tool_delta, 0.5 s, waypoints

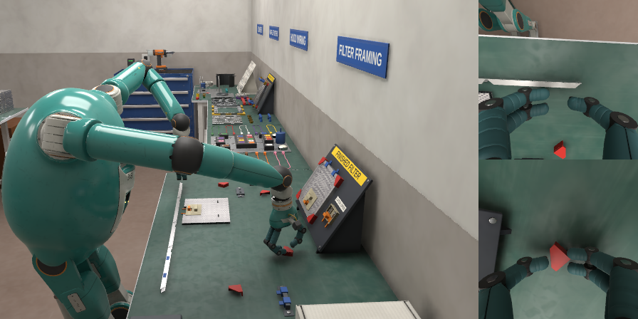R 142 662 1197, 13 99 7, -87 15 -48, 24, tips 0 -21 129, 12 20 130, -12 20 130. L -233 631 1733, -1 100 0, -6 0 100, 24, tips 0 21 130, 12 -20 130, -12 -20 130. Base. Camera 676, 0 30 95, 100 0 0

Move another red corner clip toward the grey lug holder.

R500501504500500500489t500506500i500495500m500496500 L500500500500500500501t500500500i500500500m500500500 B500500500
